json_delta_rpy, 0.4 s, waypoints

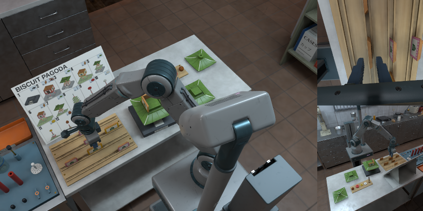R 418 354 77, 0 0 -100, 100 2 0, 24. Base. Camera -240 425 1195, 49 -30 -82, -53 -85 -1

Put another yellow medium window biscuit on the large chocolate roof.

{"arm": {"position": {"x": -0.1, "y": -0.5, "z": -39.4}}}
